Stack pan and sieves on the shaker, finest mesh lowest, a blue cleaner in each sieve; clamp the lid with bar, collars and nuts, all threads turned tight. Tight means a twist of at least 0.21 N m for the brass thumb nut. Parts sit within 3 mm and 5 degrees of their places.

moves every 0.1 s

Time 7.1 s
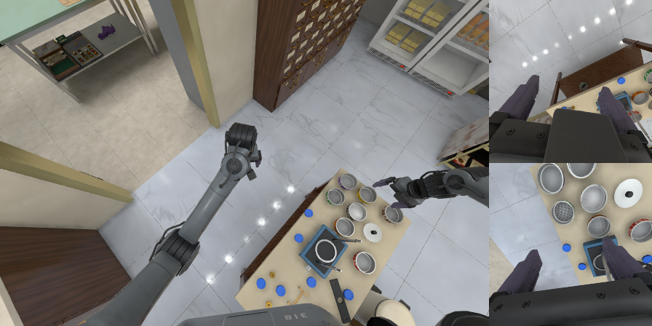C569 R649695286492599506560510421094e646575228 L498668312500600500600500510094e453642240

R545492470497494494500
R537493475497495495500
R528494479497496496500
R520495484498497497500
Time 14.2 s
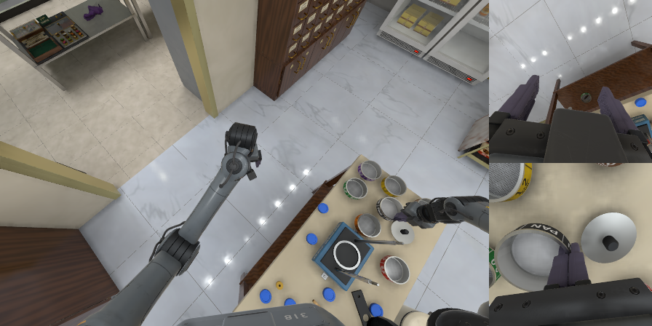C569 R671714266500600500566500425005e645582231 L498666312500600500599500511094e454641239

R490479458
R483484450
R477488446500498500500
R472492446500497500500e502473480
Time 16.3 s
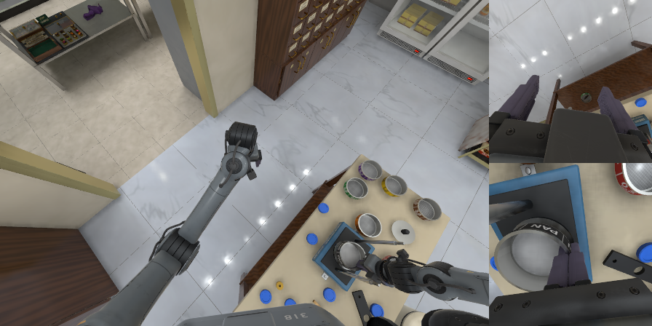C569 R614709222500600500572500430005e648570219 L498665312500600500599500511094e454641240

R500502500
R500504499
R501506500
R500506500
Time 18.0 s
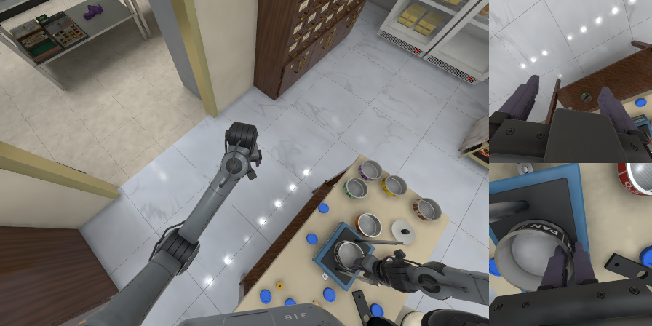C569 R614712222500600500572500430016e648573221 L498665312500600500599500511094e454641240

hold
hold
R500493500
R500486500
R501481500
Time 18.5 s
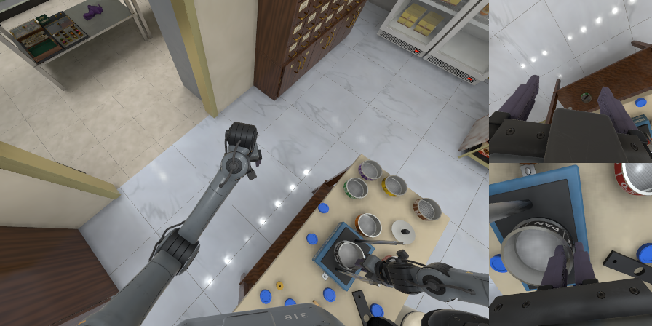C569 R614708222500600500572500430016e648570220 L498665312500600500599500511094e454641240

R503480500500499500503
R513483501500496500500
R524488504500492500500
R537493510500487500500
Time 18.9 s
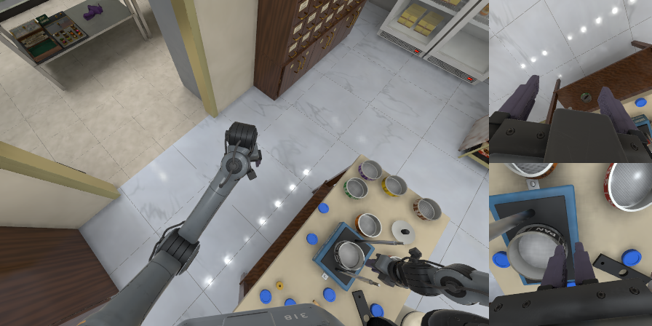C569 R622701223500600500578500437019e648561216 L498665312500600500599500511094e454641240

R545498519500483500500e500489492
R545502532500480500500
R539506543500478500500
R529509552499479500500
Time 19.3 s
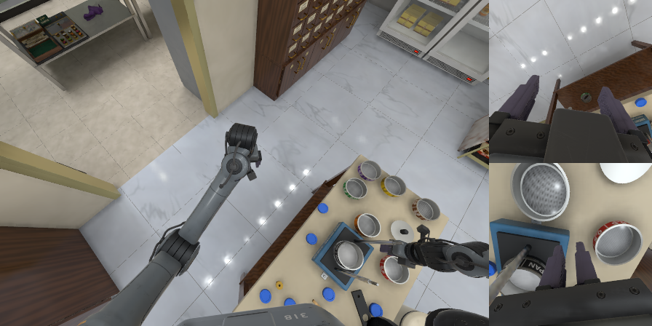C569 R641704238500600500593500464019e648561215 L498667312500600500599500511094e454641239

R520509560500481500500
R511509564500483500500
R505509564500484500500
R501509565500485499500
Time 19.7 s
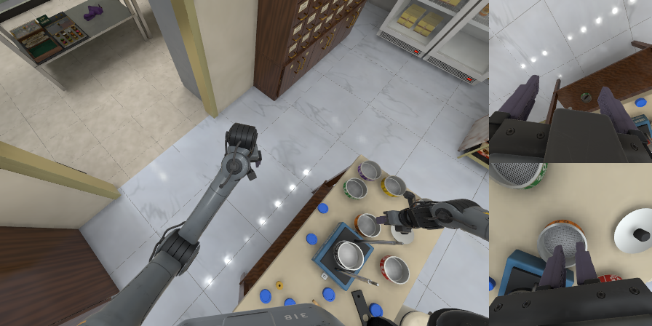C569 R645708267499600500600501490019e647573225 L498667312500600500599500511094e454641239

R500509565500486499500
R499509565500485500500
R500508565500484500500
R501507565500483499500
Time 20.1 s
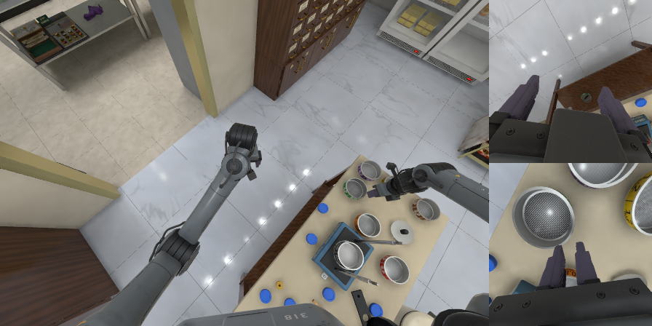C569 R645712296499600500599501514019e641588241 L498667312500600500599500511094e454641239

R503507562500483499500e468526550
R504508554500484500500
R506507545501486499500
R505508529501490499500
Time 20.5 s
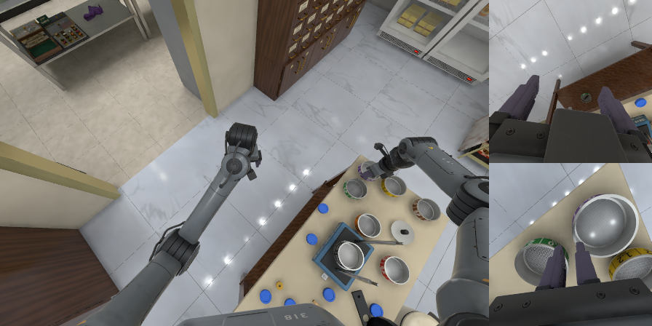C569 R646715318499600500593501537019e625599262 L498666312500600500599500511094e454641239

R504508516500495499500
R503505507500498499500
hold
hold
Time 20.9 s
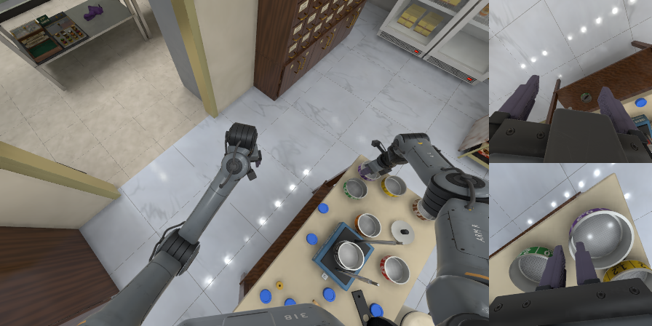C569 R647716321500600500592500540019e616603268 L498666312500600500599500511094e454641239

hold
R501507499
R501513498
R500519498
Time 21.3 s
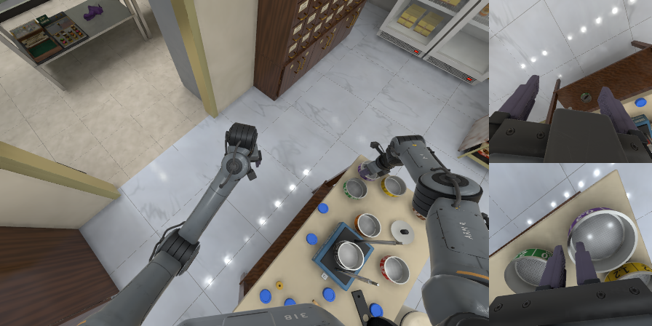C569 R647720321500600500592500539019e613606270 L498666312500600500599500511094e454641239

R501520499500500500481
R499513502
R501507501
hold
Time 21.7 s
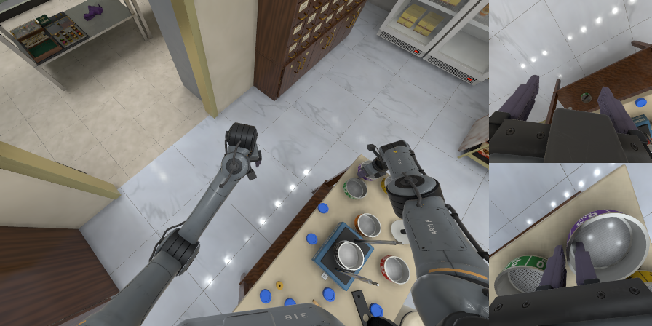C569 R648725321500600500592500540011e604614271 L498666312500600500599500511094e454641239

hold
hold
hold
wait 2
R500496499e510491500
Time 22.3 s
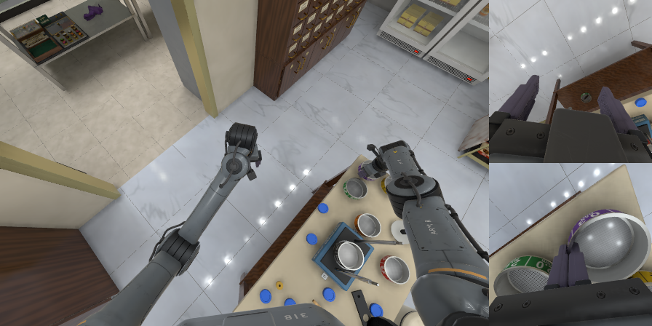C569 R648725321500600500592500540005e604614271 L498666312500600500599500511094e454641239

R499490498500501500500
R495481499500503500500
R489475501500505500500
R482472501500508500500
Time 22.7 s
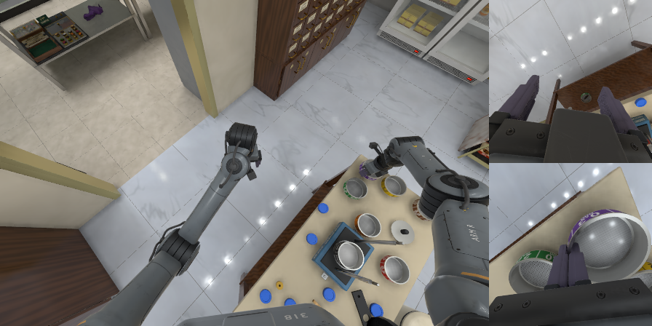C569 R645718320500600500594500535005e618603267 L498666312500600500599500511094e454641239

R471473497500512500500
R461476493500517501500
R453482487500522501500
R452490484500523500500
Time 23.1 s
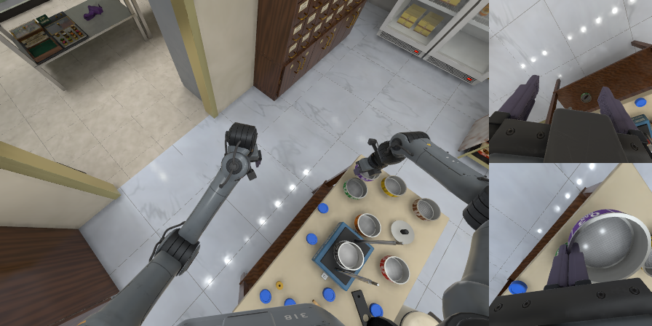C569 R629708317500600500599500510005e630594258 L498666312500600500599500511094e454641239

R457497484500520500500
R467500488500515501500
R479501492500510501500
R490501496499505500500
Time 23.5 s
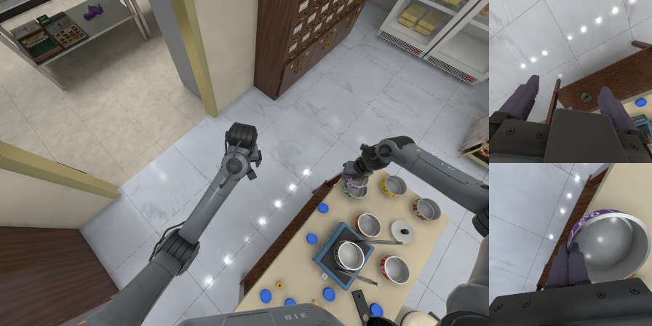C569 R614707312500600501599500486005e632594254 L498666312500600500599500511094e454641239

R496501498499502500500
hold
R500500500
hold
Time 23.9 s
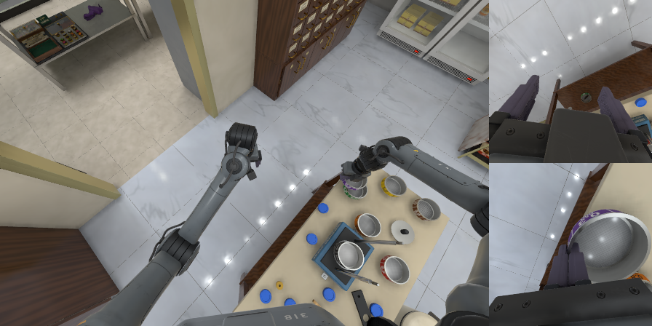C569 R613707311500600500599500484005e632595255 L498666312500600500599500511094e454641239

B497500501
B489499505
B477499511
B465498517
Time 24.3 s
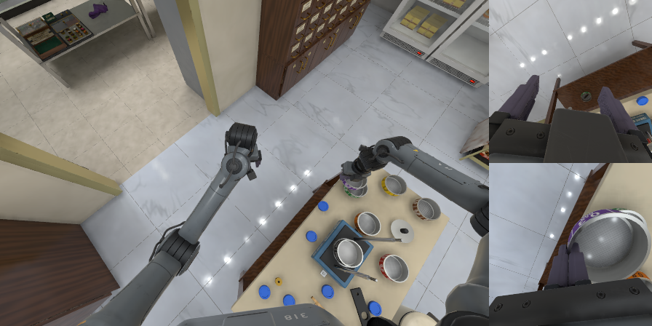C568 R614710315500600500599500486005e633597259 L498669313500600500599500512094e455643242

B454497522
B446496526
B441496528
B439495529
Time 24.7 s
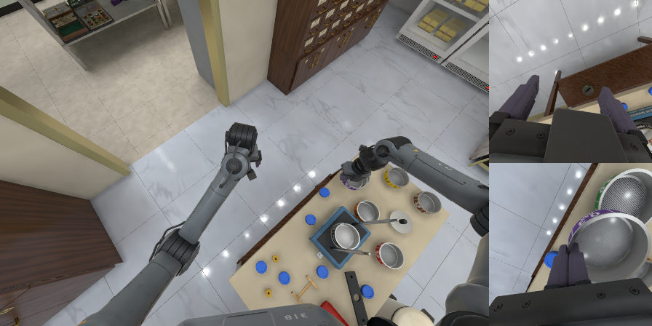C570 R616712305500600500599500487005e636599251 L501671302500600500599500513094e458645233

B440495529
B443496528
B449496525
B457497521
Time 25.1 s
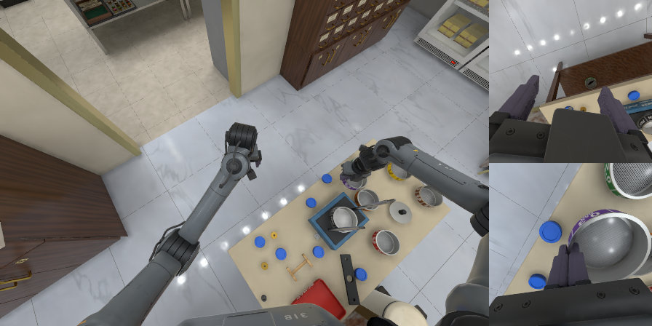C568 R614704310500600500599500486005e634591255 L499663309500600500599500512094e456637239

B467498516
B479499511
B491499505
hold
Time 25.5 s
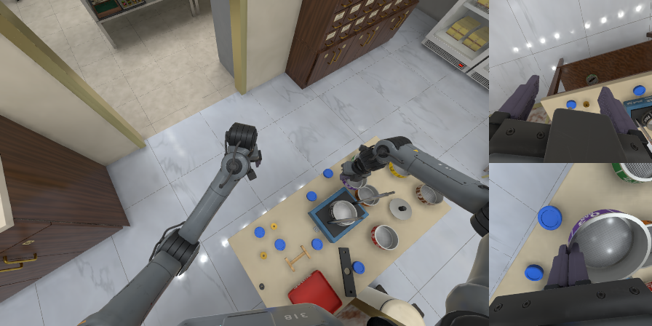C568 R617705318500600500599500485005e636592262 L502664318500600500599500511094e458638246

hold
hold
hold
hold
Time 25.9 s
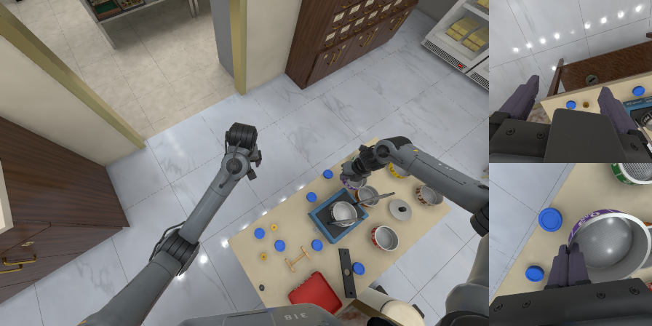C568 R617705318500600500599500485005e636592261 L502664318500600500599500511094e458638245

hold
R496496499500502500500
R491492497500504500500
R483487493500508500500
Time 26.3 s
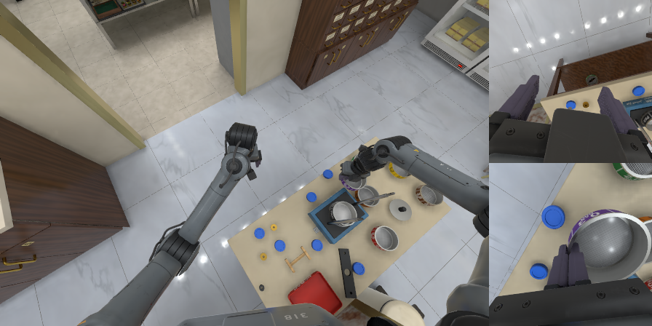C568 R614702317500600500598500480005e637591261 L502664318500600500599500511094e458638245

R475483487500512500500
R470482477500517500500
R469482468500520500500
R475487462499520500500
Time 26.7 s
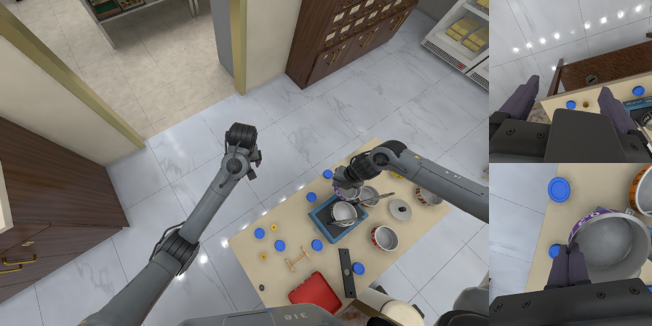C568 R601694306500600500589500455005e640588256 L502664318500600500599500511094e458638245

R484493461499519500500
R496499462500516500500
R505502465500512500500
R510506473499508500500
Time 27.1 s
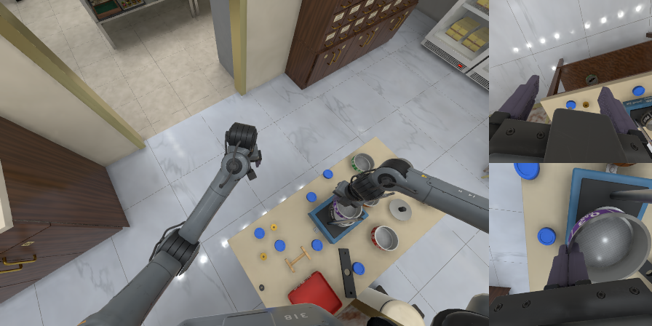C568 R600694290500600500577500436005e645585248 L502664318500600500599500511094e458638245

R510509481499504500500
R506510490500502500500
R502510497
R500506500
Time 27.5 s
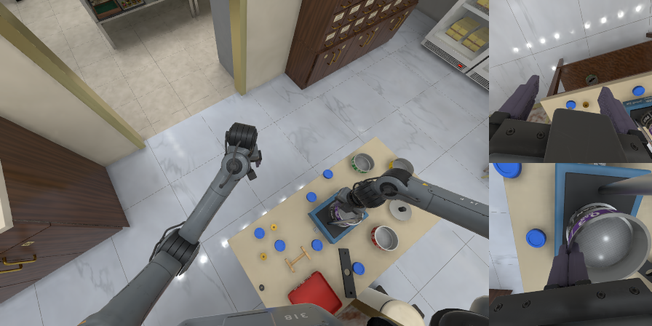C568 R602699286500600500575500434005e646584245 L502664318500600500599500511094e458638245

hold
hold
R501501500
R501503501
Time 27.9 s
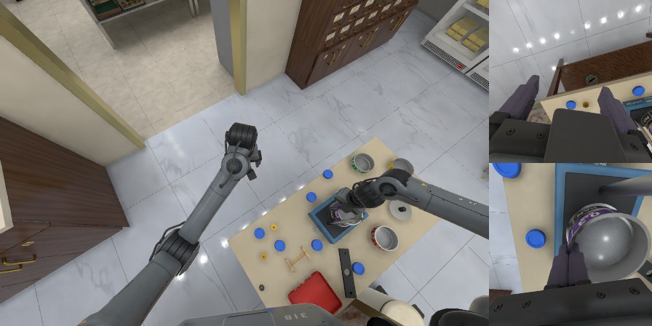C568 R603699286500600500575500434005e646584245 L502664318500600500599500511094e458638245

R500505500
R500506500
R500506500
R500505500
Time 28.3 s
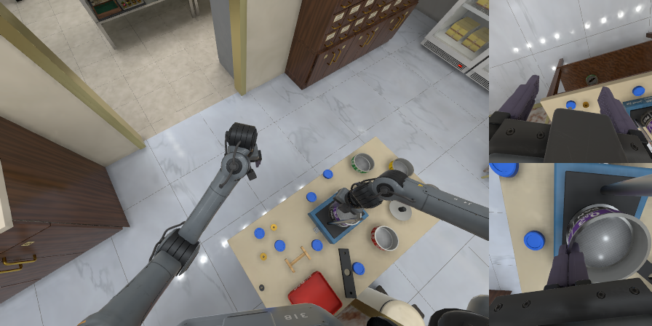C568 R603702286500600500575500434005e645586246 L502664318500600500599500511094e458638245

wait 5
R500500501
hold
hold
R500500500500500500511
hold
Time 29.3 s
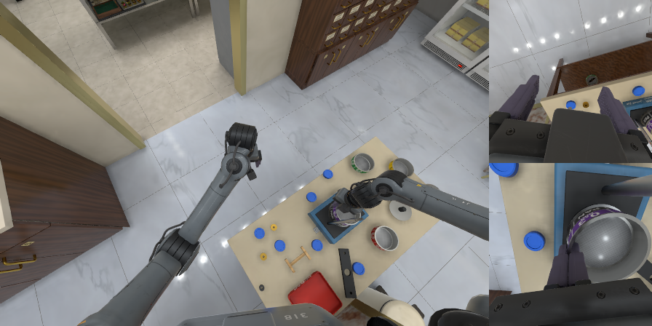C568 R603702286500600500575500434005e645586246 L502664318500600500599500511094e458638245

hold
hold
hold
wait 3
R500494500
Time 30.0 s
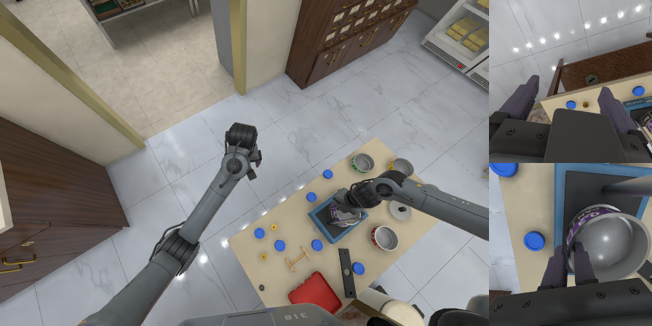C568 R603702286500600500575500434016e645586246 L502664318500600500599500511094e458638245

R500488500
R501482500
R500480501500499500540
R495483505500496500540
